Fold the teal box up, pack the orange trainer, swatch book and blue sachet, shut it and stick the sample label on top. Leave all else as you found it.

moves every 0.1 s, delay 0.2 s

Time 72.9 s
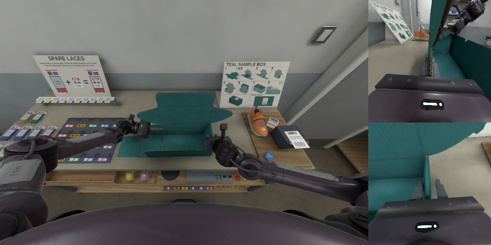C553 R538641337496565576600500506031e621590257 L473643349600505502502504400003e397584282 E500552

R499498494505501501500e494506505
R500497491508502500500
R501498491508502500500
R502500492507502500500
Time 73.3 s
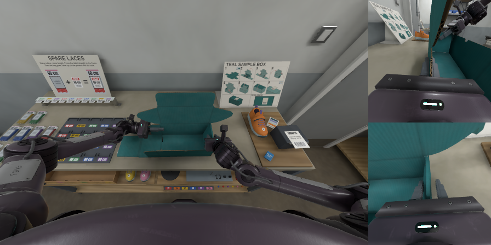C553 R537640335495561579600501505031e618594258 L473643349600505501501504400003e397585282 E500552

R501501494507502499500e491509508
R501501496506501499500
R501501498504501500500
hold
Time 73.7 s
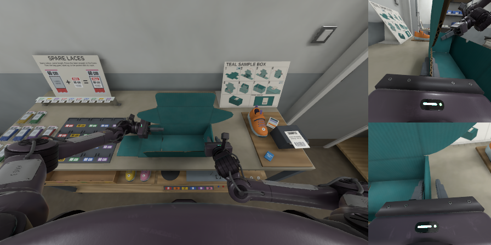C553 R538640333497552585600500503031e615597261 L473643349600504501501504400003e397585282 E500552

hold
R500505496
R500506494501501499500
R500507499
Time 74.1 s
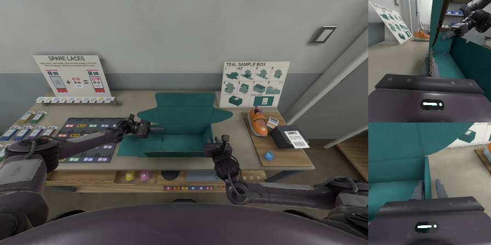C553 R538640333497550586600501503031e614598260 L473643350600504501501504400003e397585282 E500552

R501506508501499499500
R502501516501497499500
R504501520501496499500
R504502519499496500500
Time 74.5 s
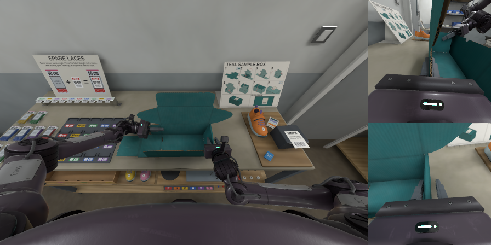C553 R538642334496550586600501504031e616596261 L473643350600505503502503400003e397584282 E500552

R503503515496496499500
R503504509493497499500
R503506504491498499500
R502508502489499499500
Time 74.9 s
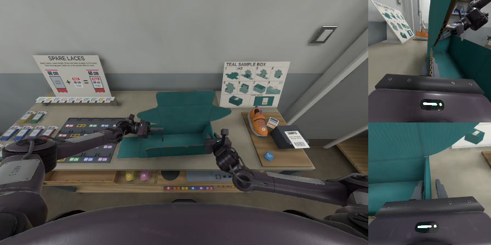C553 R538643341491554584599500511031e620590260 L473644350600506504504503400003e397584282 E500552

R502509500489499498500
R503506499493500498500
hold
R503502501
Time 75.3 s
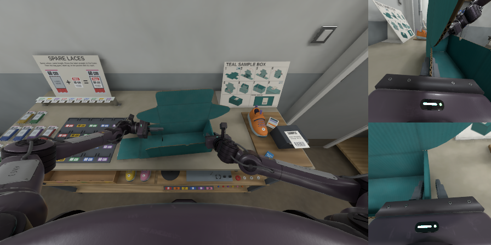C553 R538645342490566575599500513031e621588259 L472644350600506505504503400003e396584281 E500552

hold
R502502501499500500500
R500505498495500499500
R498507496491501498470
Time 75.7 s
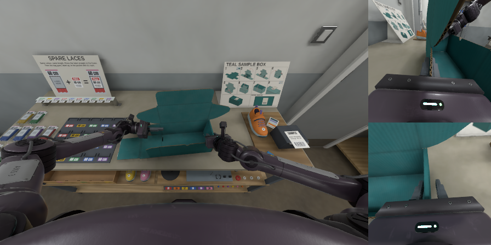C553 R538646342490567574599500513031e622588259 L472644350600506504504503400003e396584281 E500552

R497508496490501498500
R499508496491501498500
R501506497493501498500
R502504499496501499500
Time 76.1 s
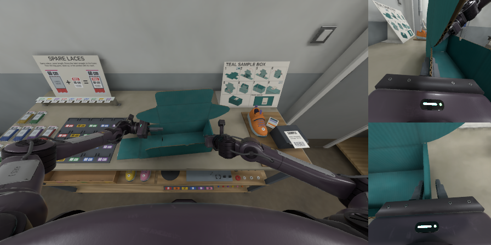C553 R537648340491575565599501513030e617594260 L472644350600506504504503400003e396584281 E500552

R502502501
hold
hold
hold
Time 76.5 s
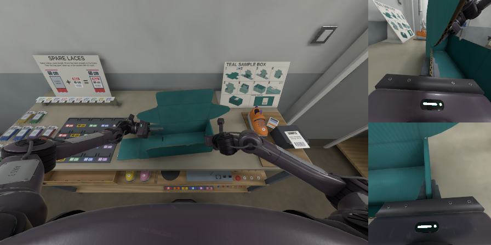C553 R538648339491579561599501513009e616596260 L473644350600506504504503400003e397584282 E500552

hold
R501504500497500499509
R501506499494500498500
R501510496491500498500
R502515494486500497500
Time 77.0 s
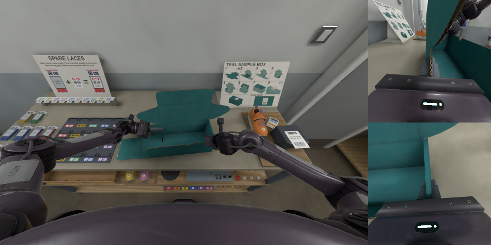C553 R537648339491580560599501513009e615597261 L472644350600506504504502400003e396584281 E500552

R502517494486500497500
R502517495489500497500
R502518495489500497500e485505517
R502518495489500497500e489500518
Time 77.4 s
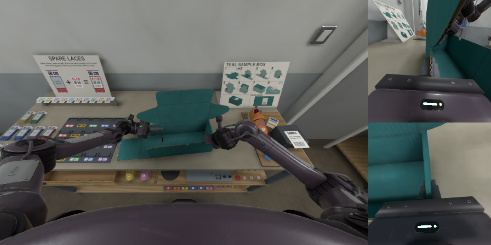C553 R538651338493588548599501513009e606603267 L472644351600506505504502400004e397584282 E500552

R501518495491500498500e496490519
R501517495492500498500e503481521
R502517493489500497509e502476526
R502517492488500497500e500471528
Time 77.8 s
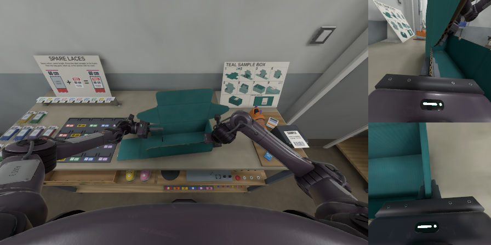C553 R538653336494593536599501513010e605598277 L472644351600506504504502400004e397584283 E500552

R502517490486500497500e498467529
R503517489483500497500e493468529
R503517487481500496500e488471528
R503516486481501496510e484476525
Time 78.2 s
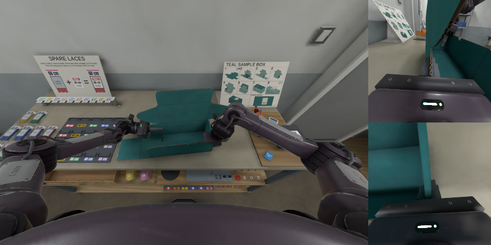C553 R538654333496598519599501514010e605582289 L472644351600506504504502400004e397584282 E500552

R503515490487501497508e486486517
R503515495e491494509
R503515497497501498500e493498506
Re492502505
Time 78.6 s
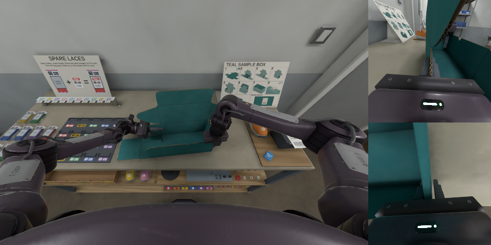C553 R539655329498600500599502514020e603573295 L472644351600506504504502400004e397584282 E500552

R503516497
R503515497497501498497
R503511497e492500506
R503507497497501497497e494496506
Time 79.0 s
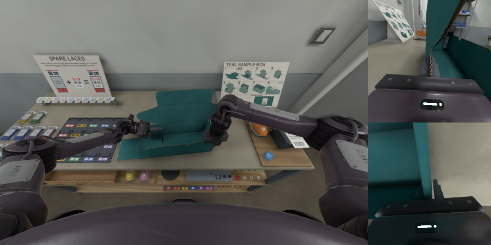C553 R539655329498600500599502514015e603572296 L472644351600506504504502400004e397584282 E500552

R502505498498501498500e495495505
R502503498499501499497e496495504
hold
hold
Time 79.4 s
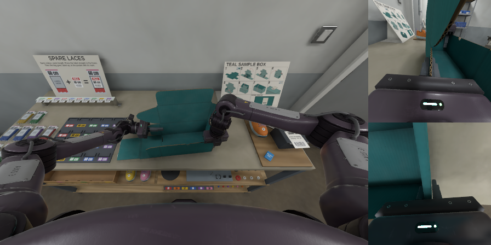C553 R539655328499600499599501513010e603569296 L472644350600506504504502400004e397584282 E500552

R502503498499501499495
R502503498499501499495
R500503494498502499495
R499503489498504499500e495498504
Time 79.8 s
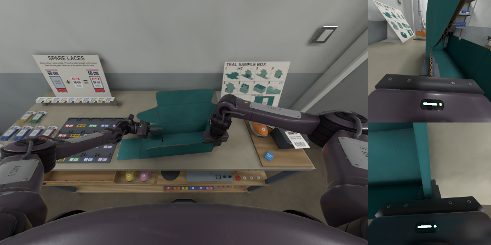C553 R539655328499600500599501513009e603569296 L472644350600506504504503400004e396584281 E500552

R498503487498505499500e496496504
R497503487498505499500e495498504
R497503486498505499500e495498504
R498504487498505499500e495498504
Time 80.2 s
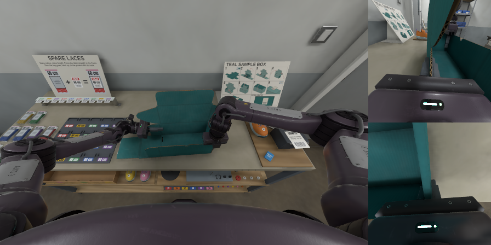C553 R538655324499600500600501508009e603567296 L472643350600506504503503400003e396584281 E500552

R499504491e494496505
R500505495e494497505
Re494501504
R501505496
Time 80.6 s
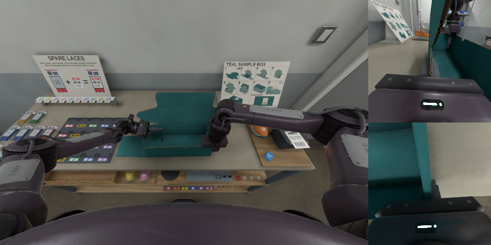C553 R536655321499600500600501503009e603564296 L472644350600506502502503400003e397584282 E500552

hold
hold
L503499498501501499528
hold
hold
